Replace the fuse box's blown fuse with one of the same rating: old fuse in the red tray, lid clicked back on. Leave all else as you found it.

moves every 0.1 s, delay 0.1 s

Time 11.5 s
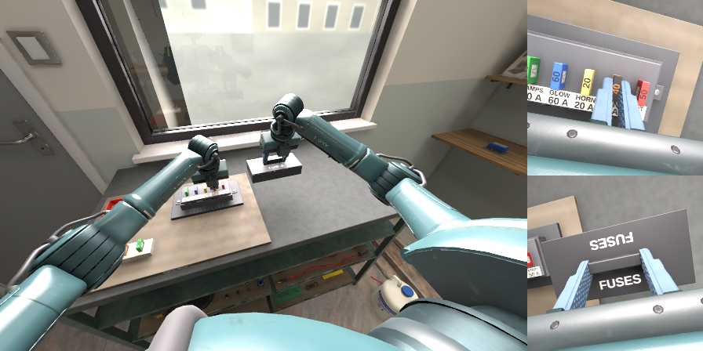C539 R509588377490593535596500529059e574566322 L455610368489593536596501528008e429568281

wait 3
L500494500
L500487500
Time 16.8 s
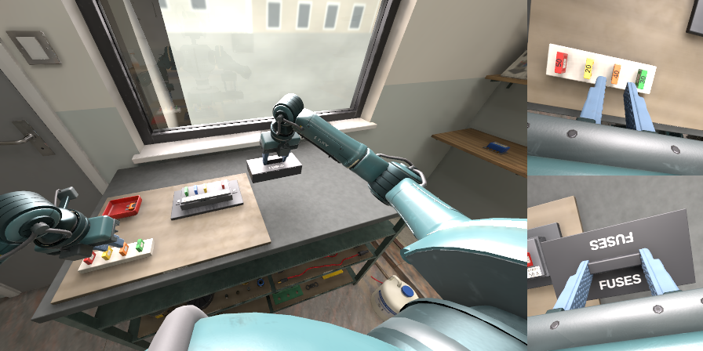C539 R509588377490593535596500529059e574566322 L404606308491594532596500527024e376575226

L500510504500499500500
L500519507
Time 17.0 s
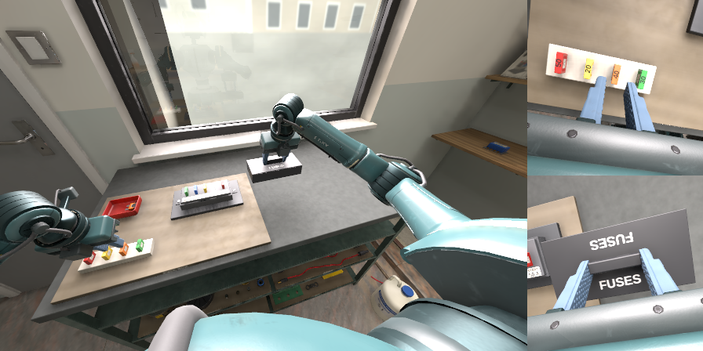C539 R509588377490593535596500529059e574566322 L404606308491594532596500527024e376575227

L500520507
L499516505
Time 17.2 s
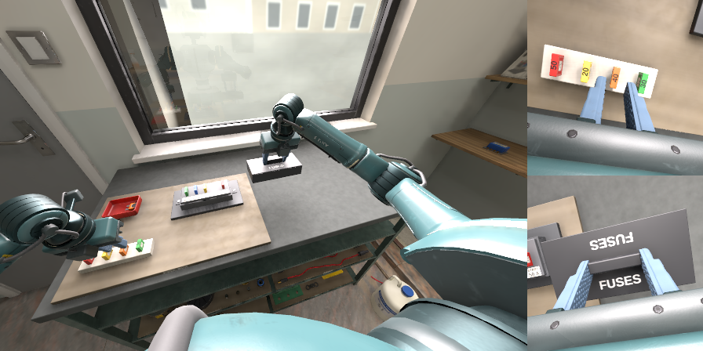C539 R509588377490593535596500529059e574566322 L404612310491595531596500528024e377577227

L499515503
L499513503
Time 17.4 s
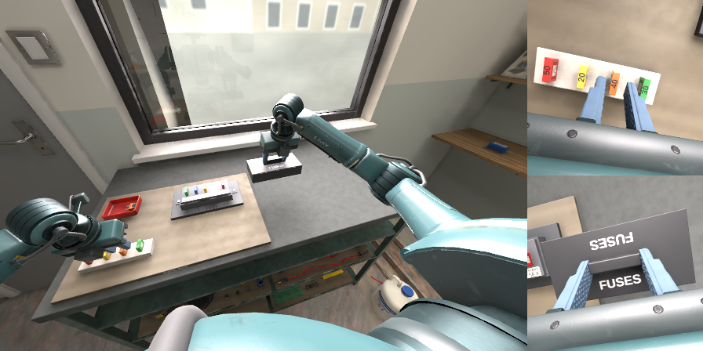C539 R509588377490593535596500529059e574566322 L403615311491595531596500528024e378578227

L499508502
hold
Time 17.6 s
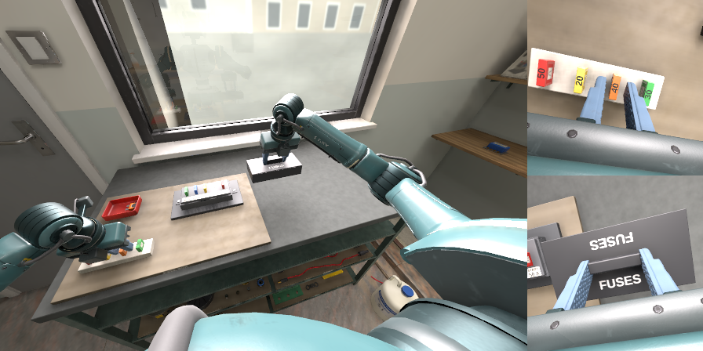C539 R509588377490593535596500529059e574566322 L403617312491595531596500528024e378579227

hold
L500499500500500500476
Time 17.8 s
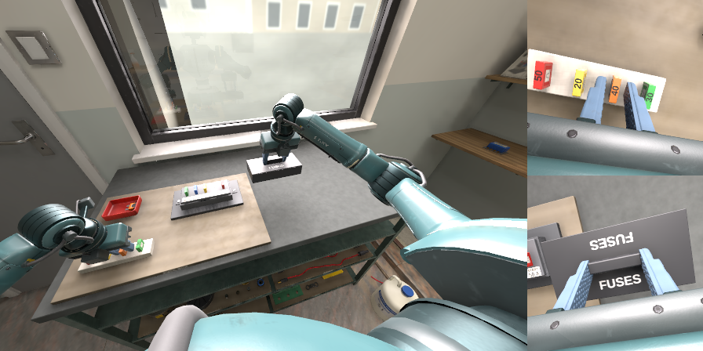C539 R509588377490593535596500529059e574566322 L403617312491594532596500528024e378579227

hold
hold
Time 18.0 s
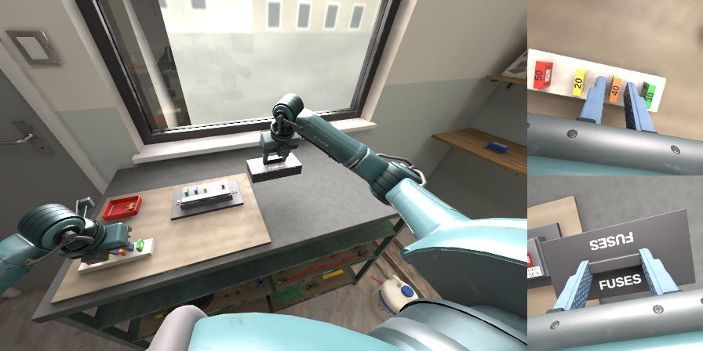C539 R509588377490593535596500529059e574566322 L403617312491595531596500528016e378579227

hold
hold
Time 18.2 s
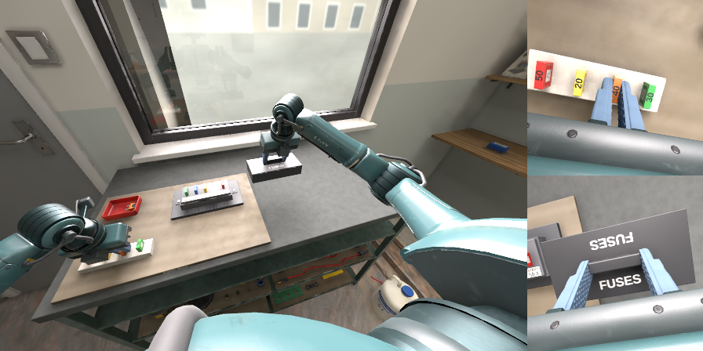C539 R509588377490593535596500529059e574566322 L403617312491595531596500528008e378579227

hold
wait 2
L500487500
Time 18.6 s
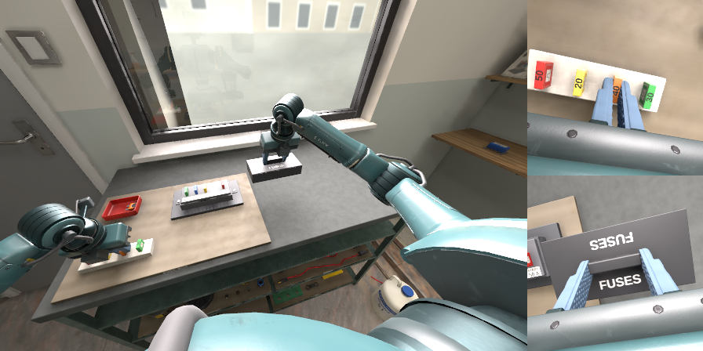C539 R509588377490593535596500529059e574566322 L403617312491595531596500528008e378579227

L501473500
L504465503
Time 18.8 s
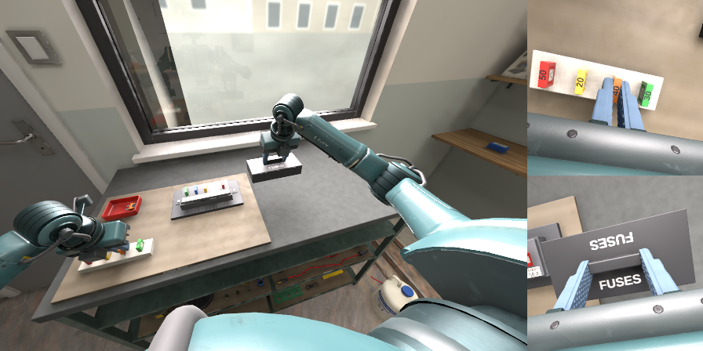C539 R509588377490593535596500529059e574566322 L403611312491594532596500528008e378577228

L509466509
L519474521
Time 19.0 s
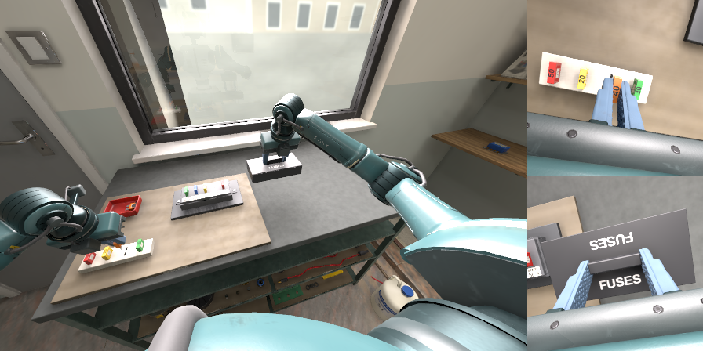C539 R509588377490593535596500529059e574566322 L405604313491594532596500528008e378575232

L529483531
L534490536
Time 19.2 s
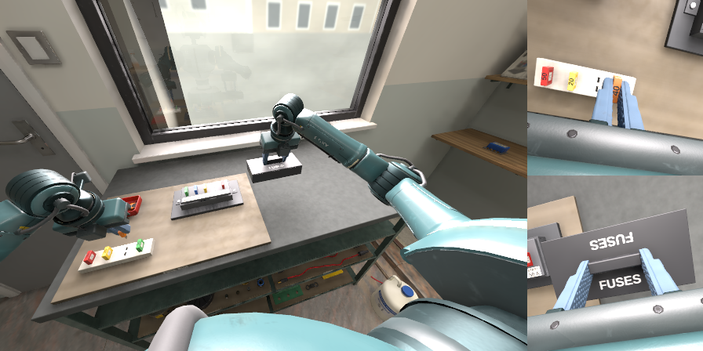C539 R509588377490593535596500529059e574566322 L413599322491595531596500528008e382575242

L535494537
L535498536500500500500
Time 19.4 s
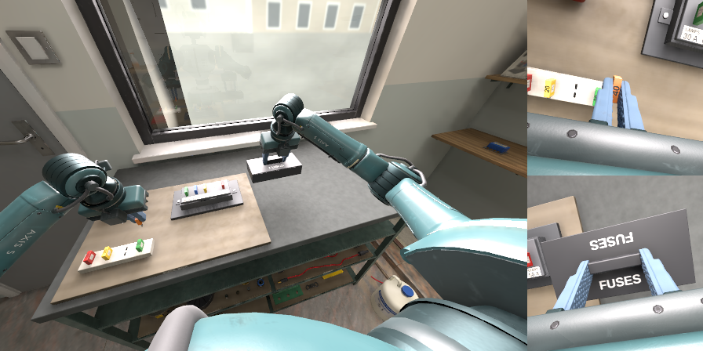C539 R509588377490593535596500529059e574566322 L419599328491595531596500528008e387574251

L536499537
L536500538
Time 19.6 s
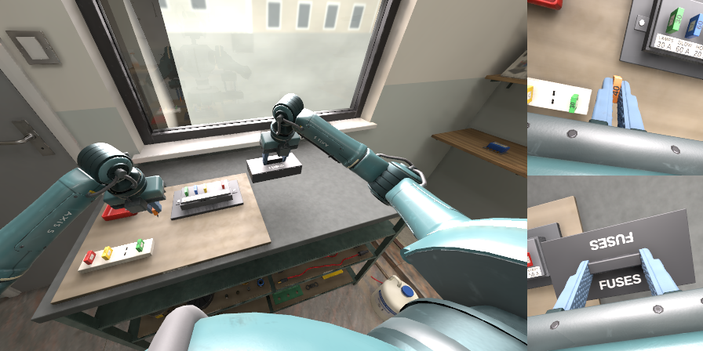C539 R509588377490593535596500529059e574566322 L428598338491595531596500528008e394573260

L535500538
L535501537
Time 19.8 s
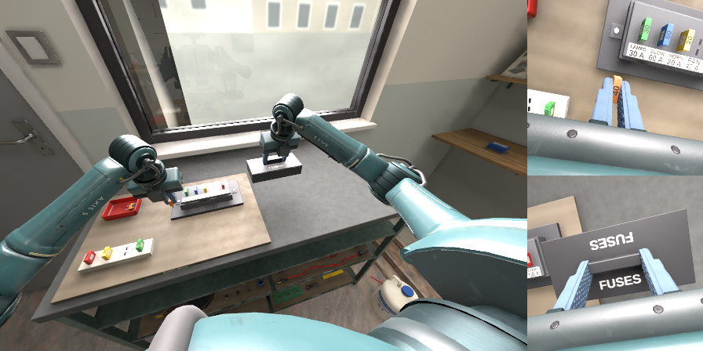C539 R509588377490593535596500529059e574566322 L434598344491595531596500528008e401571267

L536501537e540490530
L535500537e543488528
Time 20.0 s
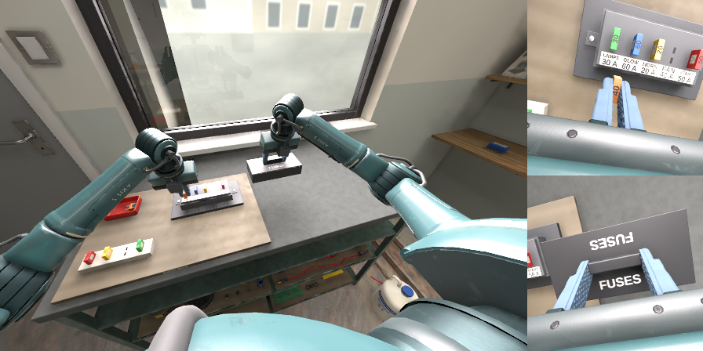C539 R509588377490593535596500529059e574566322 L442599352491595531596500528008e410569274

L534501537
L528506533
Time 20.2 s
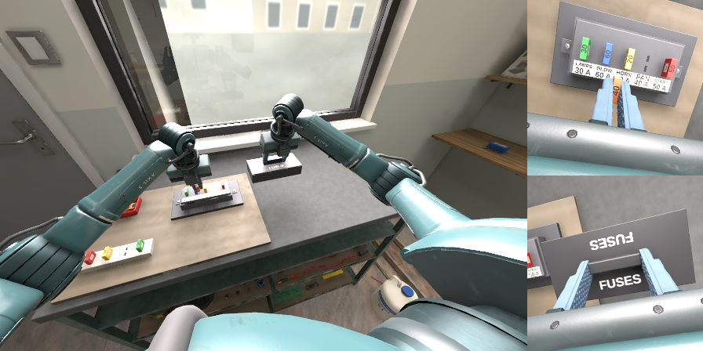C539 R509588377490593535596500529059e574566322 L450599360491595530596500528008e420566280

L520510528
L510512519501500500500
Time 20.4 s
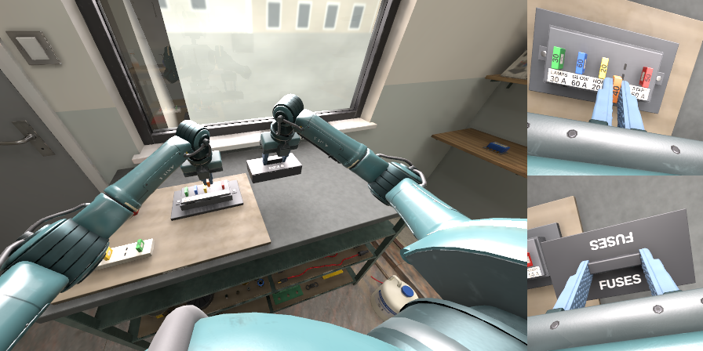C539 R509588377490593535596500529059e574566322 L454601366491595531596500528008e427563283

L502512510
L498510504
